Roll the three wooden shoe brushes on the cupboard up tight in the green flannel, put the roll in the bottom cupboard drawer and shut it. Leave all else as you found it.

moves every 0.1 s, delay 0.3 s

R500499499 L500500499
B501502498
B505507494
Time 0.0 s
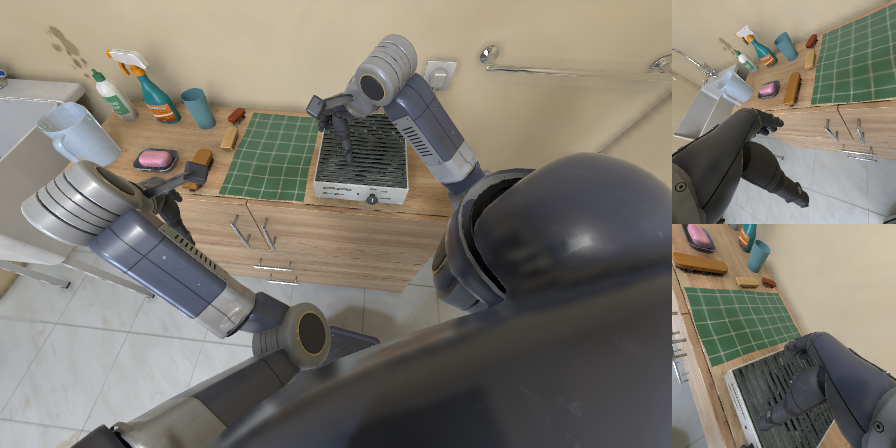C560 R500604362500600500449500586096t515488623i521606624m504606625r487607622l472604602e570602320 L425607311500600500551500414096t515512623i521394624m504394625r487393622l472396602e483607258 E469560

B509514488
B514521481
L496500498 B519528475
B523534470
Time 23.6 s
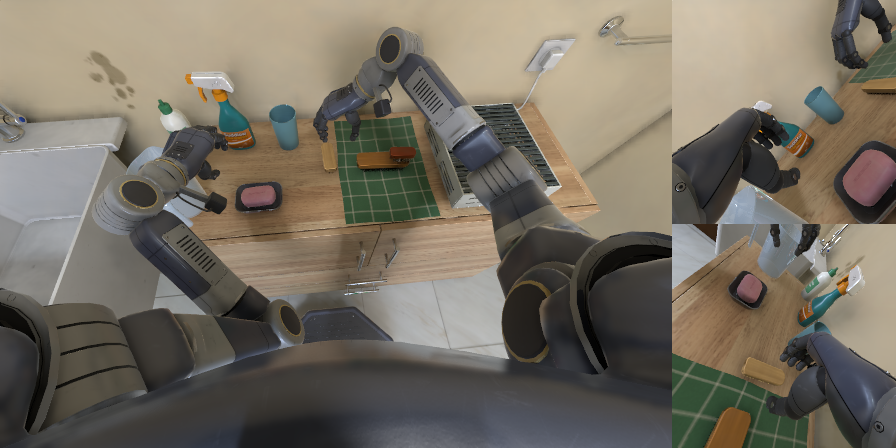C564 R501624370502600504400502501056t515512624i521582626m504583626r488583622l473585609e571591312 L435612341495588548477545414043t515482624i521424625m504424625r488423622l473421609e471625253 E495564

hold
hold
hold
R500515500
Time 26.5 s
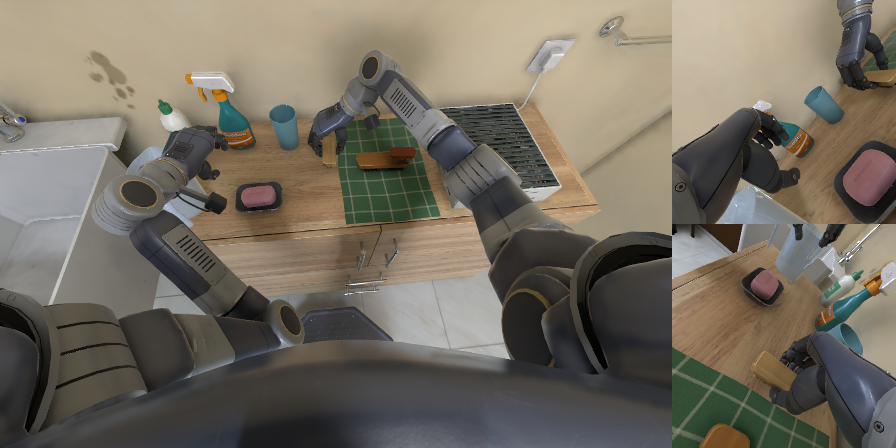C564 R496635370500600500400500493031t516524624i520570625m503570625r487569622l473567610e565592313 L435612341495588548477545414043t515482624i521424625m504424625r488423622l473421609e471626253 E495564

R512496497500523500500
R513498497500524500500t499520494i500488497
R514499496500526500500
R515499496500528500500
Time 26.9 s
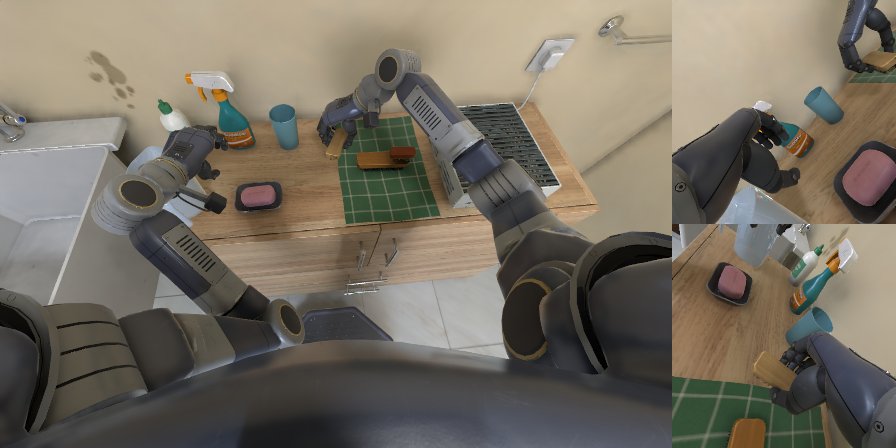C564 R502629370500600500404500529031t516524624i520570625m503570625r487569622l473567610e575596307 L435611341495588548477545414043t515482624i521424625m504424625r488423622l473421609e471625253 E495564

R515499497500529500500
R515499497499529500500
R515500496500528500500e502507492
R514500496500527499500
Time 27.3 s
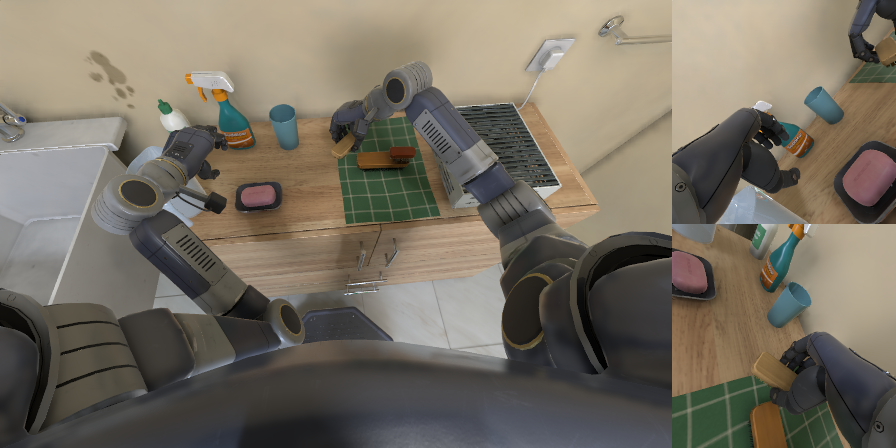C564 R508628369500600500423499564031t515524624i521570625m503570625r487569622l473567610e580602300 L435611341495588548477545414043t515482624i521424625m504424625r488423622l473421609e471625254 E495564

R512500497500524499500
R511501497500522500500
R514506496500524500500
R515510496500524500500t498520495
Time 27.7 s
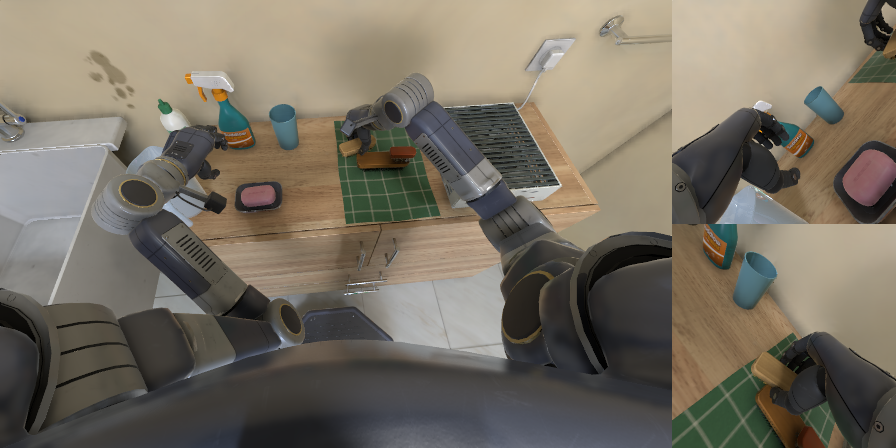C564 R515628367500600500457500590031t515524624i521570625m503570625r487569622l473567610e581606296 L435611341495588548477545414043t515482624i521424625m504424625r488423622l473421609e471625254 E495564

R510507497500515500500
hold
hold
R500499499500500499500
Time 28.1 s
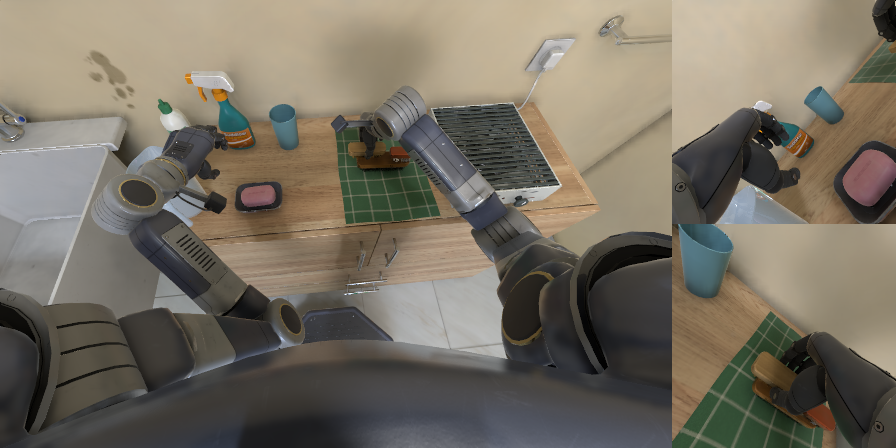C564 R521631366499600501492499600031t515524624i521570625m503570625r487569622l473567610e579610293 L435611341495588548477545414043t515482624i521424625m504424625r488423622l473421609e471625254 E495564

hold
hold
R499505499500497500500
R499511499500494500500t500516496i500492498m501496499e504501495
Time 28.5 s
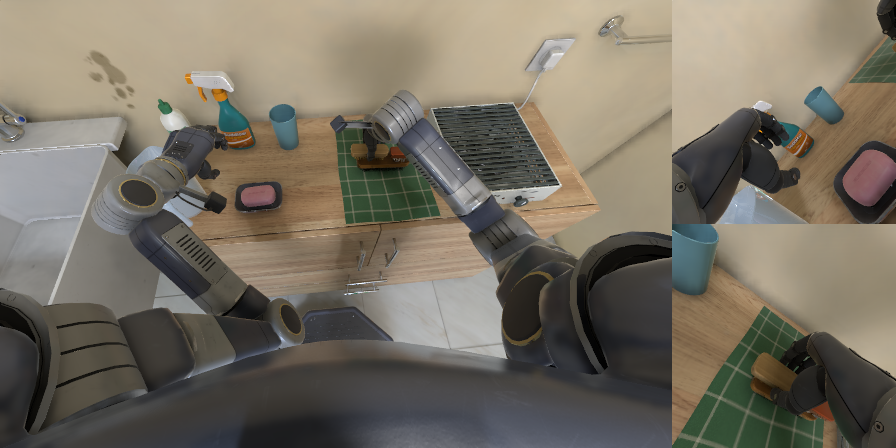C564 R522632366500600501497499600031t514524624i521570625m503570625r487569622l473567610e578611292 L435611341495588548477545414043t515482624i521424625m504424625r488423622l473421609e471625254 E495564

R500508499t500505499i500497500m500498500r500499500
Rt500499500i500501500m500501500r500501500l500501500
R500500499t500498500i500502500m500502500r500502500l500503500
Rt500497500i500503500m500504500r500504500l500504500
